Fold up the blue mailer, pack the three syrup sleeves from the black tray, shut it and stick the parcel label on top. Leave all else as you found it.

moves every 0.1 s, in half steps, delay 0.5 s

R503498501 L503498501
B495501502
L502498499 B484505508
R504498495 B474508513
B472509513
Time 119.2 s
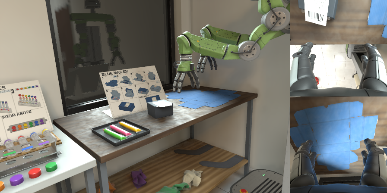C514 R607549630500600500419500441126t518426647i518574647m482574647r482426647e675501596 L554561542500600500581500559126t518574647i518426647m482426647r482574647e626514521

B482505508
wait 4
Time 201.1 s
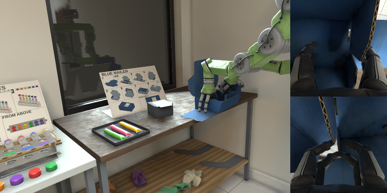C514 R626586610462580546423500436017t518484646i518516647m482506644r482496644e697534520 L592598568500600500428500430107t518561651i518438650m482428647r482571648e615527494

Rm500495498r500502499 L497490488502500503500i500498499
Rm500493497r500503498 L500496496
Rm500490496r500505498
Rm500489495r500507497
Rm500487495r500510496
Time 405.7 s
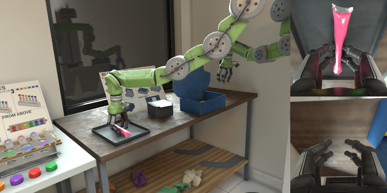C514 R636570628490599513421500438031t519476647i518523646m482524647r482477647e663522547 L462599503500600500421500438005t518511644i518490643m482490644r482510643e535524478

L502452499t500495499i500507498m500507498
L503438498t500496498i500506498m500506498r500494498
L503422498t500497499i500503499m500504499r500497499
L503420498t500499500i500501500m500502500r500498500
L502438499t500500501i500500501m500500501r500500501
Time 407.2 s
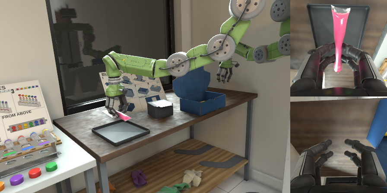C514 R636570628490599513421500438031t519476647i518523646m482524647r482477647e663522547 L462578503500600500421500438007t518512647i518488646m482488647r482512646e536520477

L539492517500476500500
L575486536500450500500
L595486543498436501500
L595484543498434501500
L595486543499434498500
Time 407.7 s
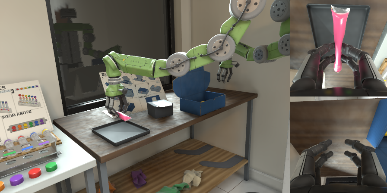C514 R636570628490599513421500438031t519476647i518523646m482524647r482477647e663522547 L462578503500600500421500438008t518512647i518488647m482487647r482512647e536520477

L591486543499436498500e556506505
L591486543499436498500
L591486543499434498500
L593486542499434498500
L594486544499434498500
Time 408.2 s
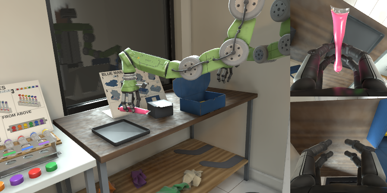C514 R636570628490599513421500438031t519476647i518523646m482524647r482477647e663522547 L482575512498600499457498410008t518512647i518488647m482487647r482512647e549525479

L594486544499436498500
L593486542499436498500
L593486542499434498500
L593486542499434498500
L595488545499438498500e531486503
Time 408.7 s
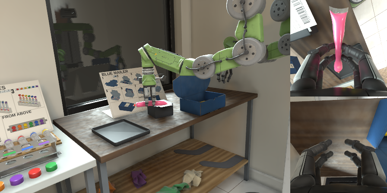C514 R636570628490599513421500438031t519476647i518523646m482524647r482477647e663522547 L505572523499600497514498401008t518512647i518487647m482487647r482512647e564525479

L598490548499446498500e529494507
L601496556e526502513
L604502565502498499500e523500519
L604508570503518498500
L602510571503526498500
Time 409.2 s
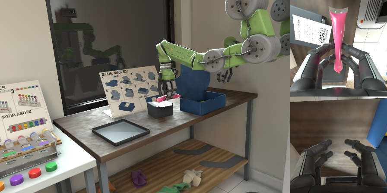C514 R636570628490599513421500438031t519476647i518523646m482524647r482477647e663522547 L529569534501600496566496425008t518512647i518487647m482487647r482512647e576519478

L601512569503528498500
L601514569501526497500
L594520564500518496500
L585526560500508496500
L580530556497502495500
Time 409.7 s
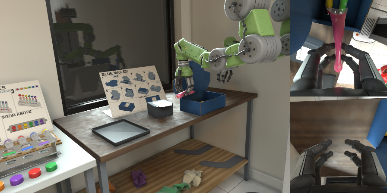C514 R636570628490599513421500438031t519476647i518523646m482524647r482477647e663522547 L555569551502600497573497432008t518512647i518487647m482487647r482512647e583519482

L574536550497502495500
L556552530493502492500
L536568512490500490500
L517568497492500491500
L506562494496500493500
